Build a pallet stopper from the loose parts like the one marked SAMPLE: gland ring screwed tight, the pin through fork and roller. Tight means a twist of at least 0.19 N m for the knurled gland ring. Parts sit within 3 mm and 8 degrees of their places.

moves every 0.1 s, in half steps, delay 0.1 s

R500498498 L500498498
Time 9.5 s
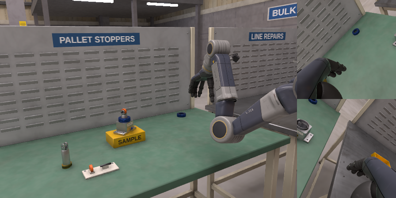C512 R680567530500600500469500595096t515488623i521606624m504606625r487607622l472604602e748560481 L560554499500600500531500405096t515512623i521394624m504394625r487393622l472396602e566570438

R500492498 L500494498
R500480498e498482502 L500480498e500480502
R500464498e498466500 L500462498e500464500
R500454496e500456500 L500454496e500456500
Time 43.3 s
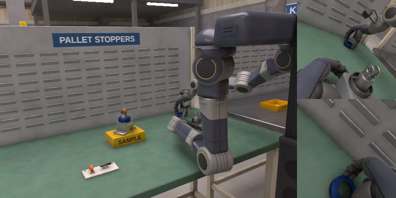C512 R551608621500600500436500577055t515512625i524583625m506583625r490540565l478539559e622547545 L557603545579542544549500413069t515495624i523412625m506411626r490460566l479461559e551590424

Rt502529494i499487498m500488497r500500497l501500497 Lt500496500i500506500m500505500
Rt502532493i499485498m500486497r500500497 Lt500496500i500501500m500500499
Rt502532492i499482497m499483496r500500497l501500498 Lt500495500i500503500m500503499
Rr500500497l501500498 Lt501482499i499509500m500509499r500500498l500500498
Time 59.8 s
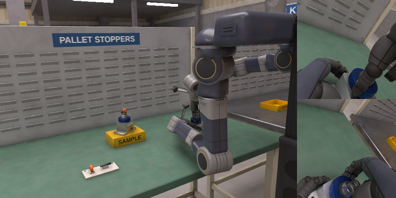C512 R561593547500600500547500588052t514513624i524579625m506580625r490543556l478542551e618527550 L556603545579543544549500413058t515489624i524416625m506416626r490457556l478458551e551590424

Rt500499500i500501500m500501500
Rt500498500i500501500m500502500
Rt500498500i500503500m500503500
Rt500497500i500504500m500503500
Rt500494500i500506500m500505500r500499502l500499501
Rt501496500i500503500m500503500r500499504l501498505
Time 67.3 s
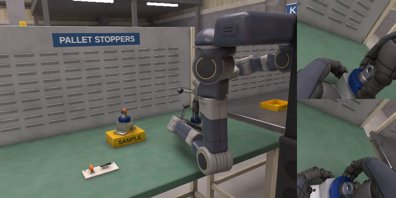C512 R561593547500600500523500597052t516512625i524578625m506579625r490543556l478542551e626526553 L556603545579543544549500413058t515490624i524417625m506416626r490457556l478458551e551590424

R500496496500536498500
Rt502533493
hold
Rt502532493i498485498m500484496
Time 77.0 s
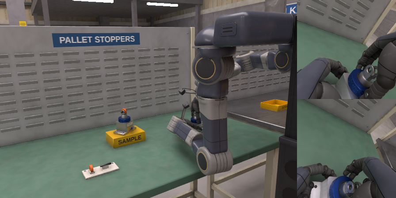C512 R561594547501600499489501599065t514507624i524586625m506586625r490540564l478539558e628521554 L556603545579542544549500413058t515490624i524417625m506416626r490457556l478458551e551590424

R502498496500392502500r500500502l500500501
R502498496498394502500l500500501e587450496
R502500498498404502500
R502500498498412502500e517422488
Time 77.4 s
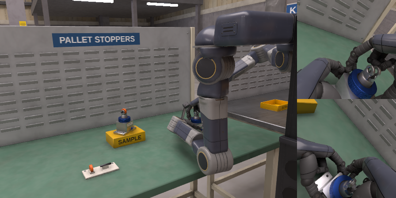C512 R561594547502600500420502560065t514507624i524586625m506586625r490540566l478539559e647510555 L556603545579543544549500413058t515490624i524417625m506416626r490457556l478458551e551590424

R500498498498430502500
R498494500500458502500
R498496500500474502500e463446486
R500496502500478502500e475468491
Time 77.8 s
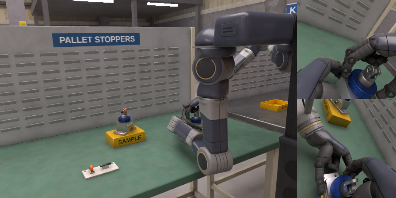C512 R561594547502600500402502519065t514507624i524586625m506586625r490540566l478539560e647494552 L556603545579542544549500413058t515490624i524417625m506416626r490457556l478458551e551590424

R500496502500478502500
R500500498500478500500e529540511
R501500494500476500500
R502500496500476500500
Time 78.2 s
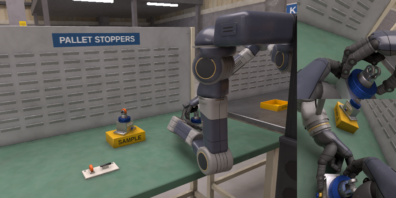C512 R561594547501600500400501504065t514507624i524586625m506586625r490540566l478539560e647493552 L556603545579542544549500413058t515490624i524417625m506416626r490457556l478458551e551590424

R502500498500478500500e539576508
R500498498500472500500
R500498498500450500500e526614499
R500498498500430500500e511632493
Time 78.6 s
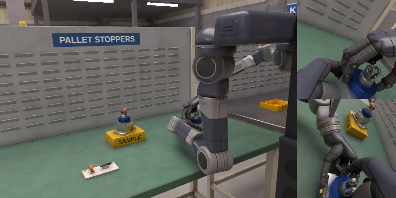C512 R561594547501600500401501485065t514507624i524586625m506586625r490540566l478539560e656509554 L556603545579543544549500413058t515490624i524417625m506416626r490457556l478458551e551589424

R502500500500416500500
R500500496500402500500
R500500496500394500500e403518506
R500500496500392500500
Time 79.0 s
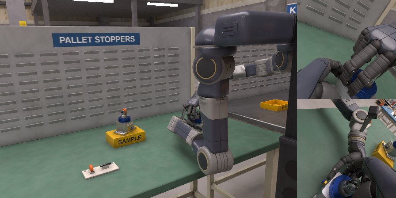C512 R561594547500600500437500423064t514507624i524586625m506586625r490540566l478539560e651530553 L557603545579543544549500413058t515490624i524417625m506416626r490457556l478458551e551590424

R500498496500392500500e378486498
R500498498500390498500e377470488
R500496500502412498500
R500496498502456498500
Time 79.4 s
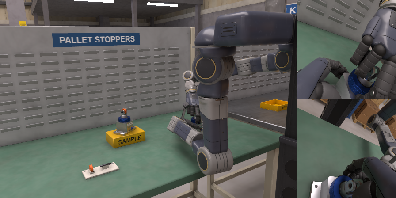C512 R561594547500600499512499401064t514507624i524586625m506586625r490540566l478539560e627528552 L556603545579542544549500413058t515490624i524417625m506416626r490457556l478458551e551590424

hold
R502500500
Rt501505500i499495500m500495500
hold
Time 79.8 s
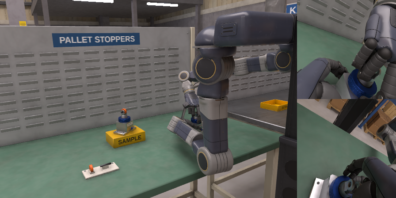C512 R561594547501600499523499403064t515507624i524586625m506586625r490540566l478539560e621527551 L557603545579543544549500413058t515490624i524417625m506416626r490457556l478458551e551590424

Rt500505500i500495500m500495500
Rt500504500i500499500m501495500
Ri500499500m500499500
Rt501515499i499493500m500494499r500500498l501500498
Rt502527495i499486498m500488497r500500497
Rt502531493i499484497m500485496l501500497
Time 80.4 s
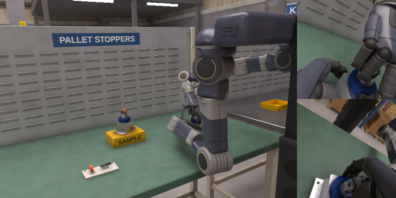C512 R561594547501600499523499403054t515512625i524582626m506581625r490540565l479539559e621527551 L557603545579542544549500413058t515490624i524417625m506417626r490457556l478458551e551590424

R502498498500506500500t502532492i499482497m500483496r500500497
R502498498500520500500m500483496r500500497l501500498
R502498498502546500500r500500497l500500498e543502510
R502498498502578500500t504532492r500500497l500500498
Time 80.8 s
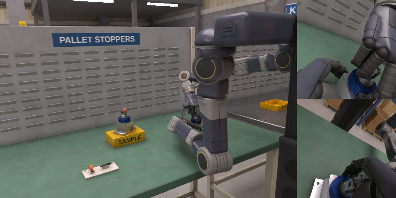C512 R561594547501600500519499402052t514514624i525581625m506581625r490540562l479539556e623527552 L556603545579542544549500413058t515490624i524417625m506417626r490457556l478458551e551590424

R502498498500600500500e603508512
R502498498500606502500i497483497r500501497l500501498
R502498498502606502500e605496498
R500498498502608500500
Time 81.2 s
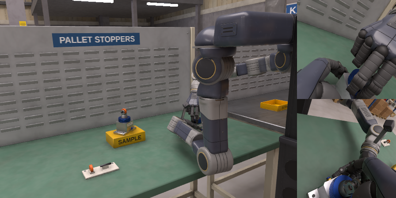C512 R561594547501600500450500414051t514514624i525580625m506581625r490540559l479540554e643528554 L557603545579542544549500413058t515490624i524417625m506416626r490457556l478458551e551590424

R500498498500598500500t504532492r500501499l500501498e569464495
R500498498500576502500e532436501
R500498498502562500500
R500498498502558498500t504532492r500501499
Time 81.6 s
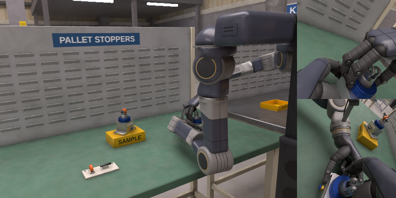C512 R561594547501600499405500468052t515514624i524580625m506580625r490541557l478541551e658520553 L557603545579543544549500413058t515490624i524417625m506416626r490457556l478458551e551590424

R500498498502550500500
R500498498500540500500e458420498
R500498498500536500500e452424493
R500498496500534500500
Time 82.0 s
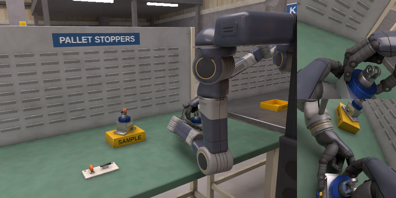C512 R561594547501600500400501502052t517514624i524580625m506580625r490542556l478541551e653502553 L557603545579543544549500413058t515490624i524417625m506416626r490457556l478458551e551589424

R501498494498534500500e502512502
R500498496500536500500
R500498496500548498500
R500498496500572498500e493574509
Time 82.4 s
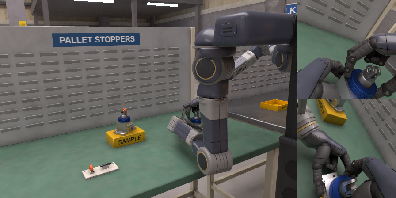C512 R561594547501600499404501527052t516514624i524580625m506580625r490542556l478541551e652501553 L557603545579543544549500413058t515490624i524417625m506417626r490457556l478458551e551590424

R498498498500592500500e463572510
R498498498502604500500e431562507
R498496498502608498500
R498496498500608498500t502533492r499501500e400548492
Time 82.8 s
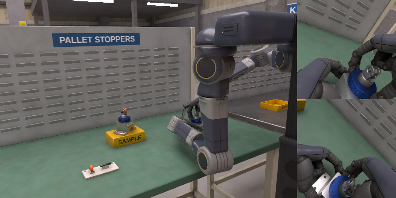C512 R561594547500600499443501582052t516513624i524580625m506579625r490542556l478541551e645516555 L557603545579543544549500413058t515490624i524417625m506417626r490457556l478458551e551590424

R498498498500608498500
R500496498502608498500e408544477
R504496496500594498500e424522478
R504496496500554498500t511533492i497485498
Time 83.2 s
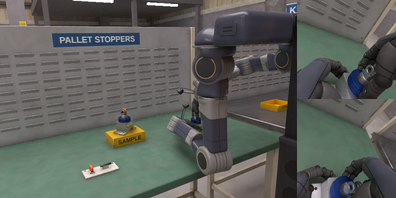C512 R560594547500600500520500598051t509513624i525579625m507580625r489543556l478541551e625527552 L556603545579542544548500413058t515489624i524417625m506416626r490457556l478458551e551589425

R502496498500520498500t516533493
R504496498
Rt519533492m498482495
Rt513522497i498490499m498488498 Lt503479498i499512499m500512498
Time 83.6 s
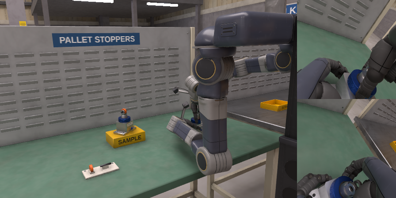C512 R561594547500600500542500591051t506514624i525579625m508580625r489543556l478541551e619528551 L557603545580542543548499412058t514489624i524416625m506416626r490457556l478458551e551590425

Rt502505500i499498500m500497500 Lt501495500i500503500m500503500
Rt499499500i500501500m501501500 Lt500501500i500499500m500499500
Rt499498500i500502500m501503500 Lt500502500i500498500m500498500
Rt500498500i500503500m500504500 Lt500503500i500497500m500497500
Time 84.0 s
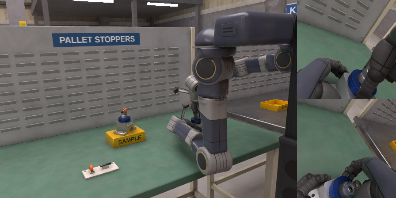C512 R561594547500600500542500591053t506512624i525580625m508581626r489543556l478541551e619528551 L557603545580542543548499412061t514491624i524415625m507415626r490457556l478458551e551590425

Rt501495500i500505500m500505500r500500501l500500501 Lt500506500i500495500m500495500r500501501l500500501
Rt505493500i499506500m499505500r500498503l500499503 Lt501506500i500494500m500494499r500502504l501502503
Rt507496500i499503500m499502500r500499503l501497504 Lt501504500i500498500m499498499l501503504
R500496498t507500501i499501500m499500500r500498506l501499505 L498496496t501501500r500501506l501503504
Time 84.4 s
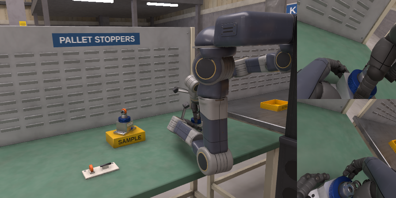C512 R561594547501600500543500590066t509506624i524586625m507587626r490542558l478540553e619528550 L557603545579542544549500413074t514497624i524409626m507408626r490459558l479460553e551590424

R500486498r500500504l501500503e498484502 L487488491r500501505
R500472498r500500503l501500502e494462503 L472478483t500499500r500501504l500500502
R500450498t501501500r500500502l500500502e495438506 L451462471r500500502l500500502
R502436498r500500502e496424504 L441448464r500500502e498500502
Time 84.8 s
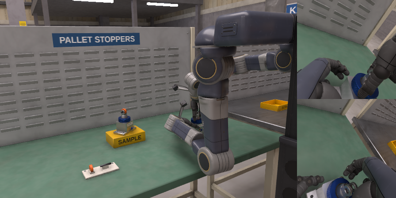C512 R561589547501600500543500590065t514507625i524586625m507587626r490541563l479539557e619524551 L552600542579542544549500413073t515497624i524410626m506409625r490460564l479462557e552590424

R502436498l500500502e500426500 L455442471498500504500e489500509
R506446501t501500500r500500501e504436498 L470446481495500508500l500499501e483502512
R516458506500496502500r500499501e518440500 L480456482495502510500r500500501
R527472511503492508500t501494500i500507500m500506500e538448504 L474468475495502512500l500499501
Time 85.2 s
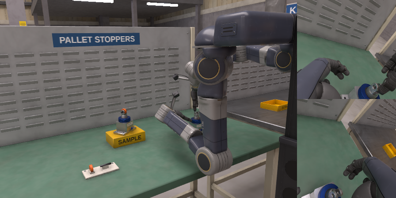C512 R562576547500600500543500590064t515507625i524586625m507587626r490541565l478539559e618508551 L542588536577546543549500413072t515497624i524410626m506409625r490460566l478461559e551590425

R541482516508484521500t500488500i500512500m500512500e573464511 L454478457492500515500
R549490517511476529500e607480517 L440486440490500517500
R555496517511472535500e626490508 L430492433488500519500
R554502519508470537500e643498498 L428494431488502521500
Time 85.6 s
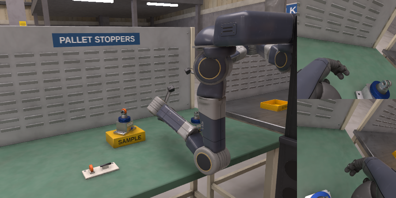C512 R570573551483598505529500596087t515496625i524598626m507598626r490540566l478539559e634499553 L531584526571558540550500413072t515497624i524410626m506409625r490460566l478461559e550590427

R552504521506470537500e654506483 L427496428488502521500
R552504521506470539500e663514462 L425498428488502521500
R552504519504470539500e665524440 L424498430488502521500
R552508519500470538500e661534417 L424498430490500521500
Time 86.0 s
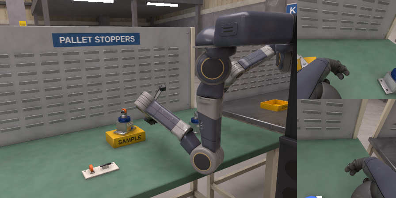C512 R579574556457590503509500600088t515495625i524598625m507599626r490540566l478539559e668500549 L516584512562570535549500413072t515497624i524410626m506409625r490460566l478461559e546590429

R548516521498472536500e633542411 L425498428488500521500
R538524518497474534500 L427500428488502519500
R523534512495476534500 L424502430488502519500
R509544507495476534500 L424506430488500521500
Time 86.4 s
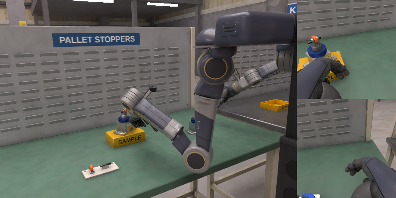C512 R588577559435575490486501599088t515495625i524598625m507599626r490540566l478539559e697509531 L499584496550582528549500413072t515497624i524410626m506409625r490460566l478461559e539589430

R498550502492472535500 L426506430488500521500
R490552497489472535500 L426506430488500521500
R484550494487474533500 L426504430488500521500
R477544490489478527500 L426506430488500521500
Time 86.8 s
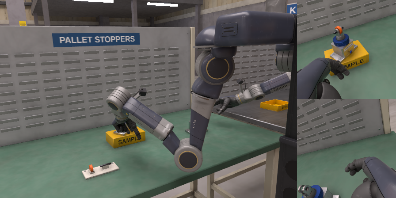C512 R587588559420552469464501593088t515495625i524598625m507599626r490540566l478539559e702527523 L479586479535592520549500413072t515497624i524410626m506409625r490460566l478461559e531587429

R466538481494486516500 L426506430488500521500
R460530478 L428506431488500521500
R468520481 L429506429488500521500e468486477
R481510488 L429506429490500521500
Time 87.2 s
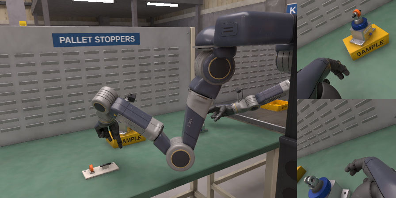C512 R580595556419542459455501590088t515495625i524598625m507599626r490540566l478539559e697540525 L464588465522597512549500413072t515497624i524410626m506409625r490460566l478461559e523585427

R492502495 L428506431490500521500
R498500498 L434508437488500519500
L449512451490500515500
L467516467493500511500
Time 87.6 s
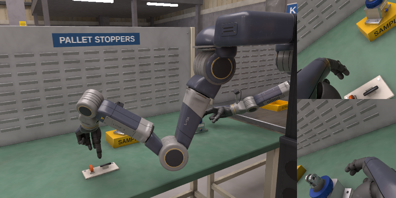C512 R578597554419543460456501590088t515495625i524598625m507599626r490540566l478539559e695543525 L446590448506600503549499413072t515497624i524410626m506409625r490460566l478461559e517581422

L486522483495498510500
L498520496497500508500
L502510500
hold
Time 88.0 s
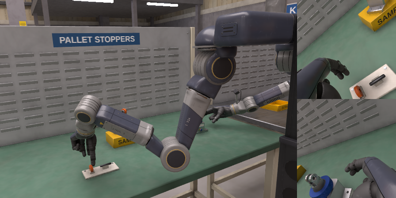C512 R578597554419543460456501590088t515495625i524598625m507599626r490540566l478539559e695543525 L443594445500600500549500413072t515497624i524410626m506409625r490460566l478461559e518582421

L502500498
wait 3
R502500500
R502500502
R502500500
